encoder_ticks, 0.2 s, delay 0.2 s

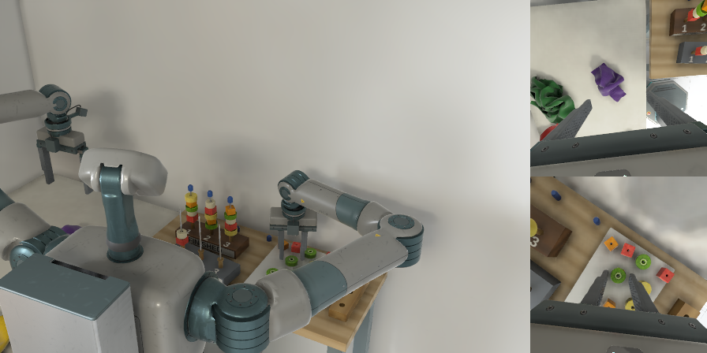R joints 91 34 -92 105 -98 82 -129, 630 -126 44, 16 6 -98, 35 -94 0, 48. L joints -8 116 16 112 117 -86 27, 446 495 229, 0 0 -100, 0 -100 0, 128. Torso joints 610. Base. Camera -693 -616 1090, 80 35 -49, 40 -91 1
3079,2433,1006,3241,936,2983,581,48,1959,3373,2225,3323,3377,1069,2352,128,610,0,0,2048

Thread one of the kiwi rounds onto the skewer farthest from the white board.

3065,2432,1000,3241,920,2972,584,48,1959,3373,2225,3324,3376,1069,2352,128,610,0,0,2048
